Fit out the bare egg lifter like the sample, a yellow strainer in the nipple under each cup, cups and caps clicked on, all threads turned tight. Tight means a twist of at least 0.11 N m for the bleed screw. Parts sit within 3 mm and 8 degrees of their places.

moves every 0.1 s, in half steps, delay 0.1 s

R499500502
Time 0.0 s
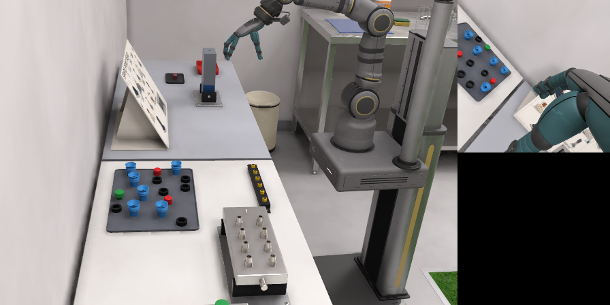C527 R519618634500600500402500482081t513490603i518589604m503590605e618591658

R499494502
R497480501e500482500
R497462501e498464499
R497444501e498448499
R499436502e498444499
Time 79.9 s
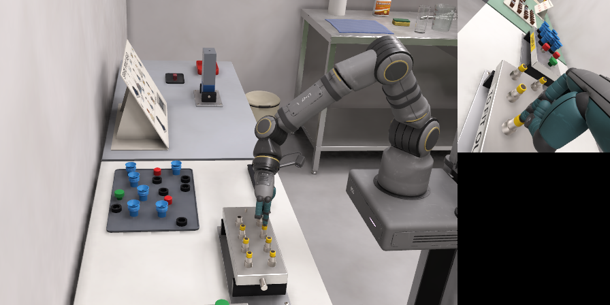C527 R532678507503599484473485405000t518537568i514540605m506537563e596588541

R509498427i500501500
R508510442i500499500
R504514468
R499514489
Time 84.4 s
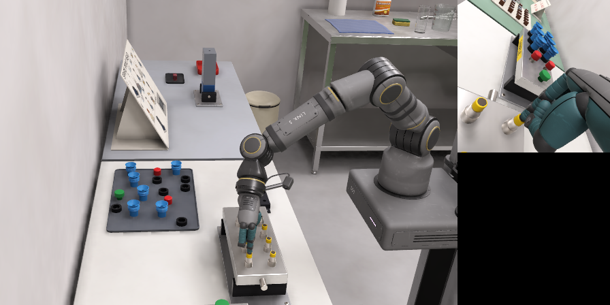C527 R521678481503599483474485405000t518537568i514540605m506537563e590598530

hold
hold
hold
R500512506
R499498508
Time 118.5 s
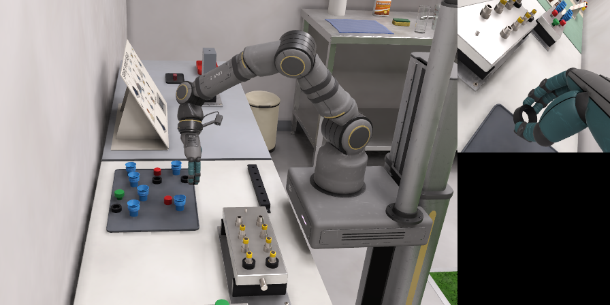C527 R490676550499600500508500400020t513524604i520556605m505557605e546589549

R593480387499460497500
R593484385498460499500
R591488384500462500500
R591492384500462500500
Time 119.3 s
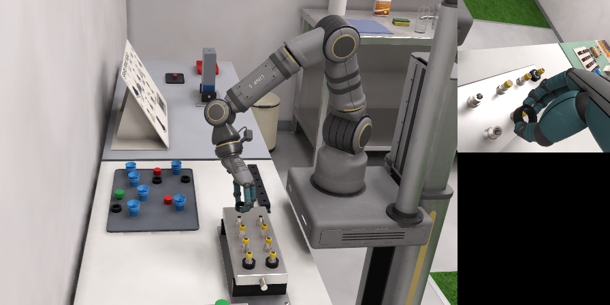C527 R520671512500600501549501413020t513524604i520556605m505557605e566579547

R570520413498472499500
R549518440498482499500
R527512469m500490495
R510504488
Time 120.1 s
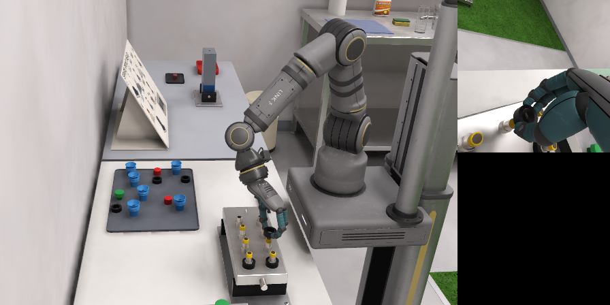C527 R534675495500600500565500424020t513523604i520556605m505557604e568580543

R497524501
R499546504
R499548504
R499536504
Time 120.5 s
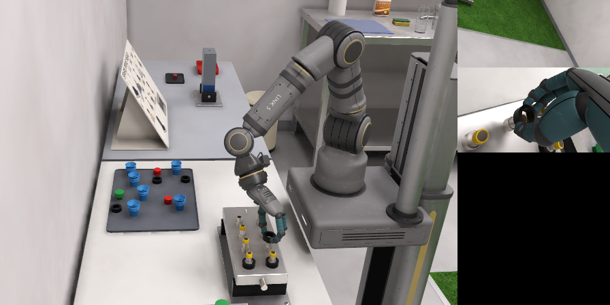C527 R534679495500600500565500424020t513523604i520556605m505557604e567581541

R499524502
R499518502
R499512502
hold
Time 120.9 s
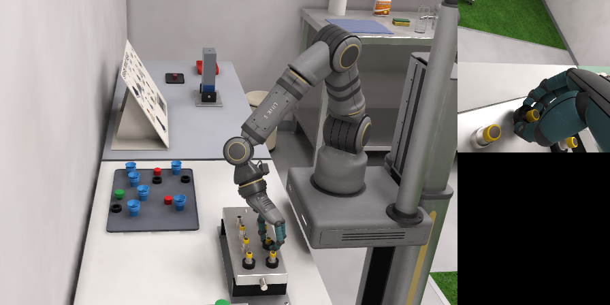C527 R534684495500600500565500424020t513523604i520556605m505557604e565582538

hold
hold
hold
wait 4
R499506502t500509498i499496499m500495499
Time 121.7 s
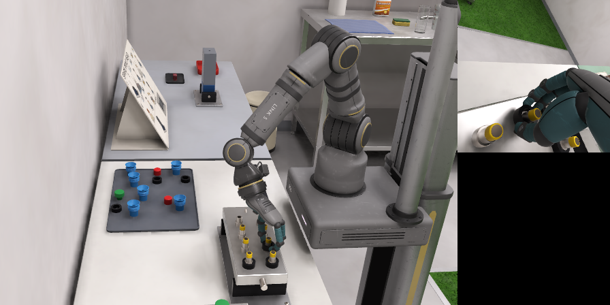C527 R534684495500600500565500424020t513523604i520556605m505557604e565583538

R499512504t499500500i500499500m500499500e498506487
Rt500499500i500501500m500501500
R497504501t500499500i500502500m500502500
R499496502t501499500i500503500m500502500
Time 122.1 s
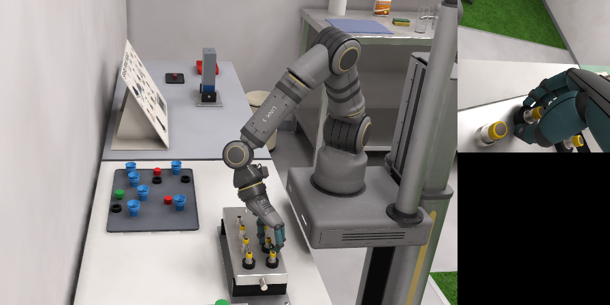C527 R534686495500600500565500424024t512521604i520557605m505558605e564583537

R499488502t501498500i500503500m500503500
R499468502500504500500t500494500i500505500m500505500
R496448507500508500500t500497500i500502500m500502500
R478434531500516500500t500495500i500504500m500503500
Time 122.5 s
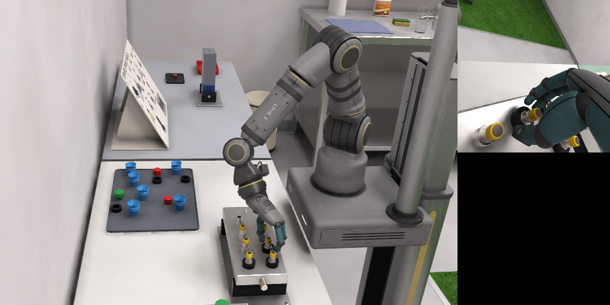C527 R533683496500600500564500423031t513518604i520561605m505562605e565583537

R456436559500526500500t500497500m500501500
R434450588500532500500
R422464605500536500500
R417478614501536498500
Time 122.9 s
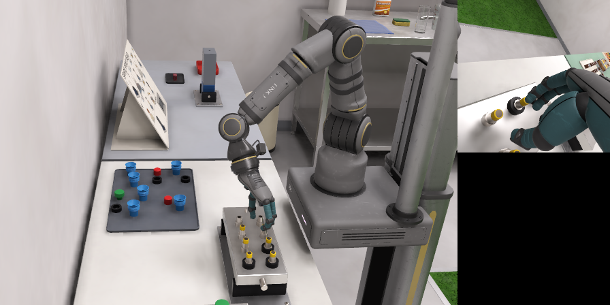C527 R526673505500600500553500415036t513515604i520564605m505564605e569579545

R415486616500536500500
R415494616500536500500
R415496616500536500500
R414500618500536500500
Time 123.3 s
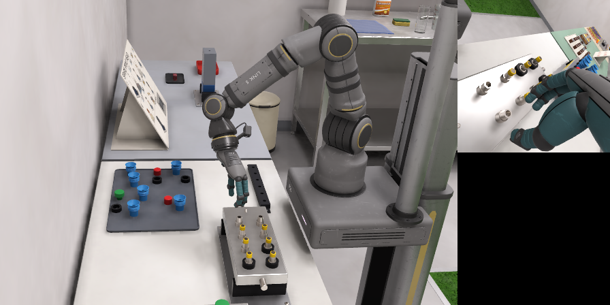C527 R513671524500600499534499406037t513515604i520564605m505564605e565579549

R414502618502536501500
R414506618502536501500
R414510618502536501500
R415514616500536500500
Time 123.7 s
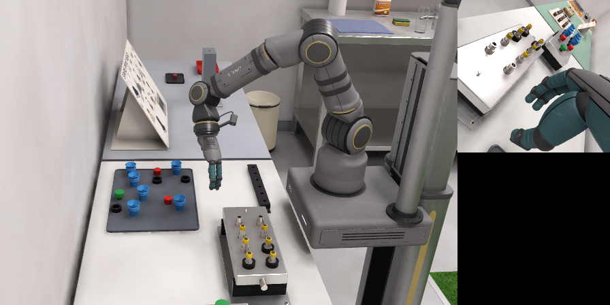C527 R499672543500600500514500401037t513515604i520564605m505564605e556583549

R415516616500536500500
R417520616500536500500
R417524616502536501500
R417528614501536503500
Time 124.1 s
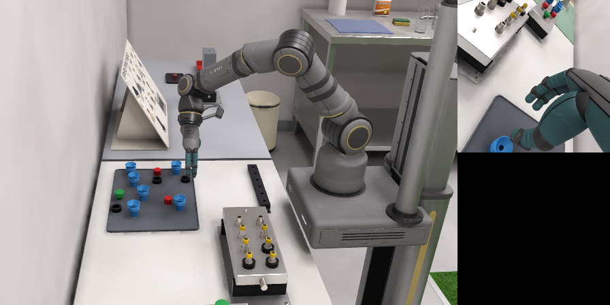C527 R485674562501600500494500400037t513515604i520564605m505564605e544590552

R418534612501536503500
R419542610499536502500
R422550607500536500500
R424562602500536500500
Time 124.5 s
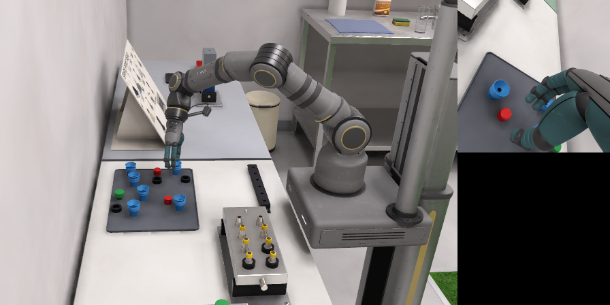C527 R471680580501600500474500404037t513515604i520564605m505564605e532601560

R430572593501534503500
R445574575501530503500
R460568552501522503500
R478546529
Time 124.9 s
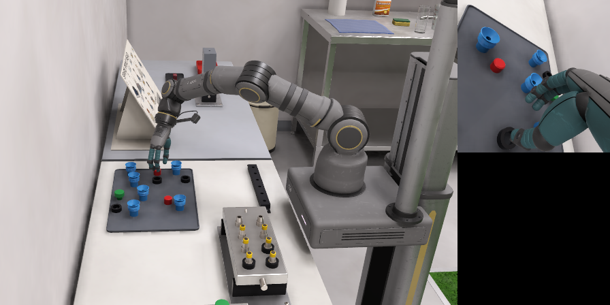C527 R461691595501600500456500410037t513515604i520564605m505564605e525616571

R490524512499506502500
hold
R498500499
hold
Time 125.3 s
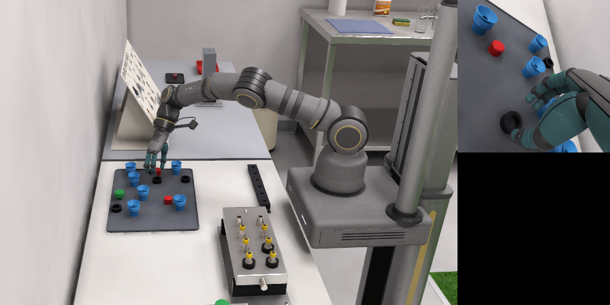C527 R459696597500600500453500412037t513515604i520564605m505564605e523621575

hold
R498512499
R498526499
R500536500
R500536500t500503500i500497500m500498500
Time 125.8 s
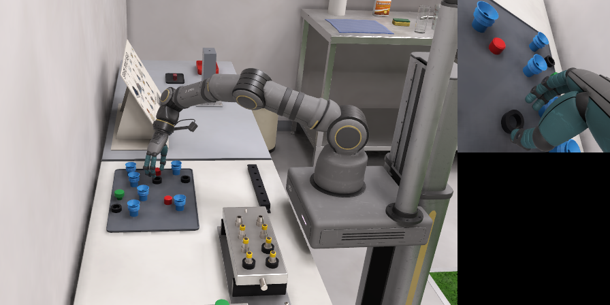C527 R458698597500600500453500412037t513515604i520564605m505564605e523622575

R500530500t500505500i500495500m500495500
R499522502t500505500i500495500
Rt500505500i500495500m500495500
Rt500504500i500495500m500495500
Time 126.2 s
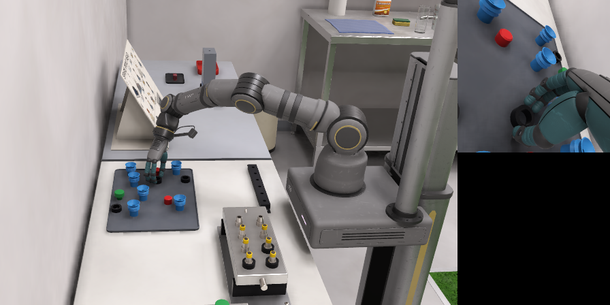C527 R458703597500600500453500412028t513519604i520560605m505559605e522625575

R500500500t500504500i500495500m500495500
Rt500499500i500499500m500495500
Rt500504499i499498499m500499499
Rt501512497i499495498m500497498
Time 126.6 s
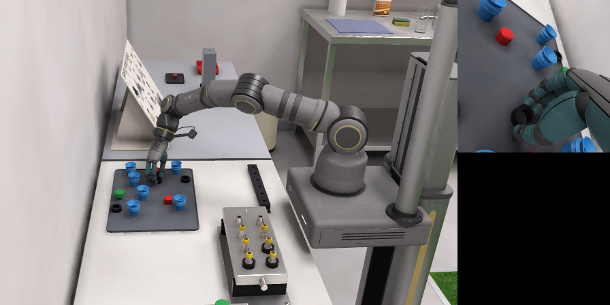C527 R458703597500600500453500412024t513519605i520557606m506555605e522625576

Rt501518495i499492498m500495498
Rt501514497i499494499m500496499
Ri499493498m499495498
Ri499492498m499494498
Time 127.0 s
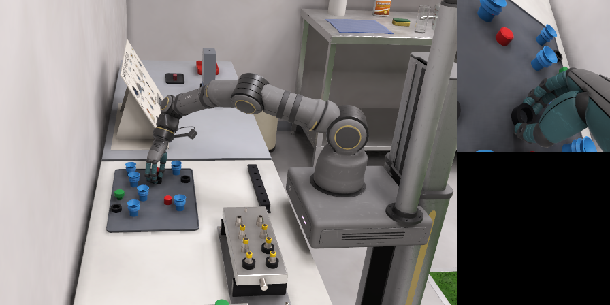C527 R458703597500600500453500412021t513523604i520557605m506556605e522625576

R501500498i499491498
Rt501514496
hold
Rt501515496m500494498
hold
